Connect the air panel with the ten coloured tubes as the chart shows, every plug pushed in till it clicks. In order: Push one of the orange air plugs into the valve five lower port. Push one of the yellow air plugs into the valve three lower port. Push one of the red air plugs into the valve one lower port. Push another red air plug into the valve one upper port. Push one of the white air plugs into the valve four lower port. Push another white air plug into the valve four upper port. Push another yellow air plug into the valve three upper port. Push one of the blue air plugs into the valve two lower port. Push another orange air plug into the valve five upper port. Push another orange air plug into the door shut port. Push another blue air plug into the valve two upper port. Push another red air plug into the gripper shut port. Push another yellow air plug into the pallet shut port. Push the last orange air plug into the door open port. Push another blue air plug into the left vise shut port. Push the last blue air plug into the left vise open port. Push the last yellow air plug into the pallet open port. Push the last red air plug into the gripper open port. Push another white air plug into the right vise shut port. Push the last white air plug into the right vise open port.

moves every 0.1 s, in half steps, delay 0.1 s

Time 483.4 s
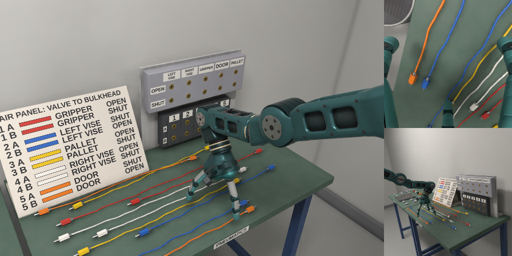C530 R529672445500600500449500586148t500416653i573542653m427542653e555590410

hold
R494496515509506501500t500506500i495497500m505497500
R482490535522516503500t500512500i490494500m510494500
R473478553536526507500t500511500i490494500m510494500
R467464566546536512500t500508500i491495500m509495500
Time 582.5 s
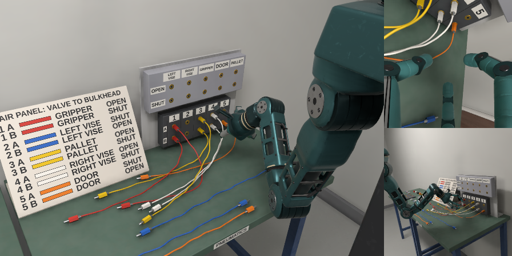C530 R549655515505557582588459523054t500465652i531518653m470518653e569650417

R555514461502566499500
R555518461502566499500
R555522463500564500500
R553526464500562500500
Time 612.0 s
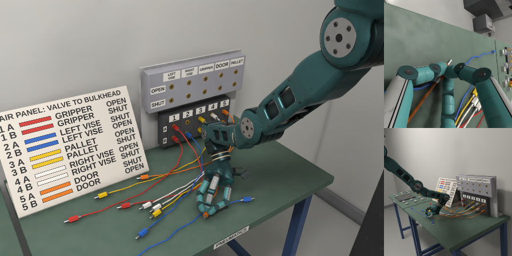C530 R521680442467551421413452506000t500490651i501501646m488507650e550607439

Rt500515492i489494492m518489488
hold
Rt500512494i492496495m515492491
Rt500509495i496498497m511494493
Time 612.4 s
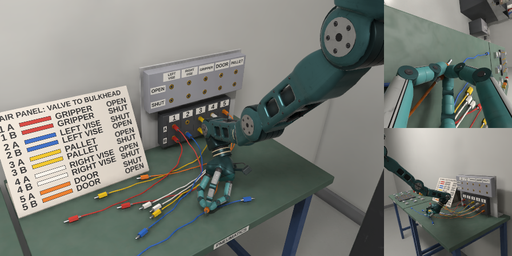C530 R522678443467549419413450505001t500490651i501501647m488507651e550606440

R501500502m511494494
R498498507503506501500
R480494542511532507500
R463486579519558513500
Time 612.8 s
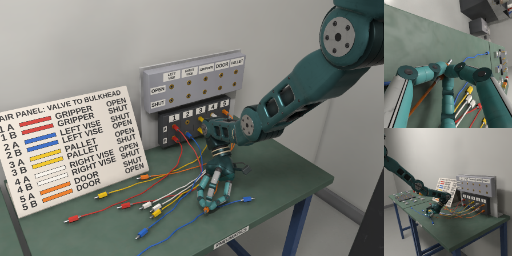C530 R521678444466549420414450506002t500489651i502501647m488507651e550607439

R464476602522572516500
R476468607520574517500t500512494i493496495m513492492
R491456606516576518500t500514493i490494494m516491490
R501444601513576519500t500517491i487493491m519489487
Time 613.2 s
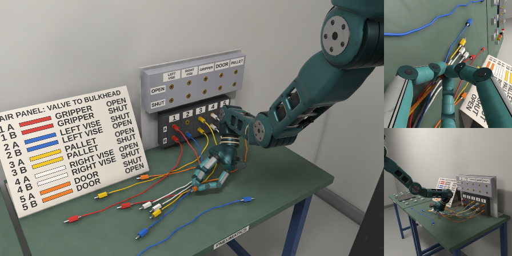C530 R514673464430554453429439536002t500489651i502501647m488507651e559610437

R518432589509574520500t500519489i485491488m522487484
R532424578504572524500t500521487i483490485m524486482
R544416564498570526500t500523485i481489483m527484479
R552410550492568528500
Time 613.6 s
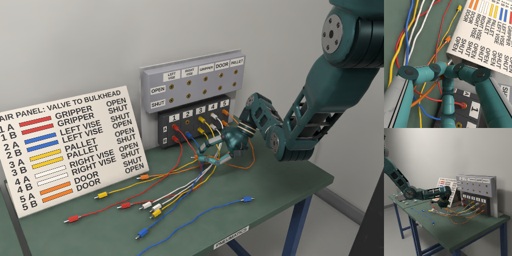C530 R517659484410544500465428560000t500490651i501500647m488507651e569616429

R556412543487562525500
R554416541482556521500
R546428552477550514500
R539440567473546509500
